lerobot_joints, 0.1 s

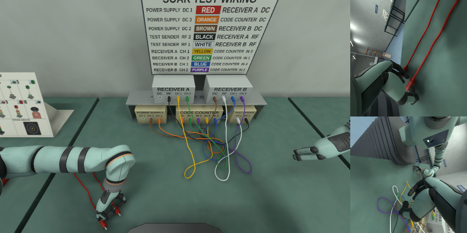R joints -3 75 27 119 155 -108 -53, 332 -353 199, 31 12 -94, -34 94 1, 9, tips 15 24 90, 15 55 92, 5 37 62. L joints 59 57 -80 126 -125 119 -9, 224 198 3, -24 -25 -94, 71 -70 0, 13, tips 14 -21 91, 14 -58 92, 6 -36 62. Torso joints 230. Base. Head 0 39. Camera 151 -1 553, 68 0 -73, 0 -100 0
{"right_j1.pos": -3.2, "right_j2.pos": 74.8, "right_j3.pos": 26.9, "right_j4.pos": 119.1, "right_j5.pos": 155.1, "right_j6.pos": -108.4, "right_j7.pos": -53.0, "right_grip.pos": 11, "right_thumb_x.pos": 14.7, "right_thumb_y.pos": 24.5, "right_thumb_z.pos": 90.2, "right_index_x.pos": 14.5, "right_index_y.pos": 54.6, "right_index_z.pos": 91.6, "right_middle_x.pos": 5.4, "right_middle_y.pos": 36.7, "right_middle_z.pos": 62.1, "left_j1.pos": 58.9, "left_j2.pos": 56.9, "left_j3.pos": -79.8, "left_j4.pos": 126.0, "left_j5.pos": -124.7, "left_j6.pos": 118.9, "left_j7.pos": -9.3, "left_grip.pos": 16, "left_thumb_x.pos": 14.2, "left_thumb_y.pos": -21.3, "left_thumb_z.pos": 90.5, "left_index_x.pos": 14.1, "left_index_y.pos": -57.5, "left_index_z.pos": 91.8, "left_middle_x.pos": 5.5, "left_middle_y.pos": -36.1, "left_middle_z.pos": 62.1, "t1.pos": 229.5, "forward.pos": 0.0, "left.pos": 0.0, "turn_left.pos": 0.0, "pan.pos": 0.0, "tilt.pos": 39.0}

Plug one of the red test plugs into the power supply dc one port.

{"right_j1.pos": -3.1, "right_j2.pos": 74.7, "right_j3.pos": 26.9, "right_j4.pos": 119.1, "right_j5.pos": 155.1, "right_j6.pos": -108.4, "right_j7.pos": -53.0, "right_grip.pos": 10, "right_thumb_x.pos": 15.1, "right_thumb_y.pos": 24.8, "right_thumb_z.pos": 90.2, "right_index_x.pos": 14.3, "right_index_y.pos": 54.3, "right_index_z.pos": 91.5, "right_middle_x.pos": 5.4, "right_middle_y.pos": 36.4, "right_middle_z.pos": 62.1, "left_j1.pos": 58.5, "left_j2.pos": 56.6, "left_j3.pos": -80.3, "left_j4.pos": 125.7, "left_j5.pos": -125.5, "left_j6.pos": 118.4, "left_j7.pos": -9.1, "left_grip.pos": 16, "left_thumb_x.pos": 14.1, "left_thumb_y.pos": -21.5, "left_thumb_z.pos": 90.5, "left_index_x.pos": 14.0, "left_index_y.pos": -57.4, "left_index_z.pos": 91.8, "left_middle_x.pos": 5.5, "left_middle_y.pos": -36.2, "left_middle_z.pos": 62.2, "t1.pos": 229.5, "forward.pos": 0.0, "left.pos": 0.0, "turn_left.pos": 0.0, "pan.pos": 0.0, "tilt.pos": 39.0}
